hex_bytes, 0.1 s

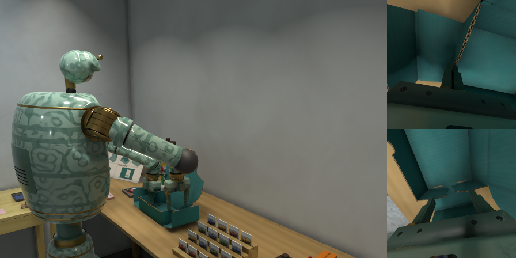R -78 612 1522, 1 100 1, 82 -1 57, 81. L -225 672 1703, -8 99 -5, 57 0 -82, 2. Base. Camera 1459, 0 17 99, 100 1 0

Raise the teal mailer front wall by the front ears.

8067FB8298108008034B8800800800800800800FF6800800800
